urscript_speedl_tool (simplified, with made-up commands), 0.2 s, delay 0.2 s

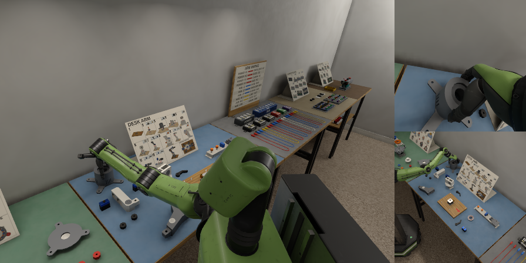R -424 758 976, 0 100 0, -26 0 97, 82, tips 15 -1 125, 24 95 125, 6 95 125, -10 40 61. Base. Camera 826, 3 46 89, 100 -6 0

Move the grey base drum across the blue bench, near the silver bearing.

speedl(in_tool([0.001, -0.003, -0.043, 0.00, 0.00, 0.00]), a=5)
rq_move(76)
set_thumb([0.000, 0.000, 0.000])
set_index([0.000, 0.000, 0.000])
set_middle([0.000, 0.000, 0.000])
set_ring([0.000, 0.005, -0.007])
set_base([0.000, 0.000, 0.00])
